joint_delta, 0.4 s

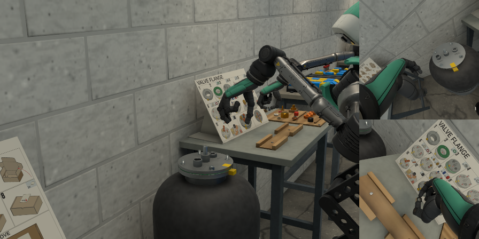R joints 123 73 -121 124 -107 50 -143, 478 -221 109, 0 1 -100, 94 35 0, 5, tips 18 32 107, 18 60 108, 6 44 67, -10 41 59, -22 40 54. L joints 135 114 -96 137 81 -90 31, 339 399 232, 0 -1 -100, -99 -17 0, 44, tips 15 -17 125, 24 -76 125, 6 -77 125, -10 -40 66, -22 -39 60. Torso joints 252. Base. Camera -196 1539 567, 53 -81 -26, -84 -54 -3

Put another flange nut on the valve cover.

R500501500500500500500498t500501499i501497499m500500500r500500499l500501500 L500500500500500500500499t500500500r500500500l500500499 B509614546
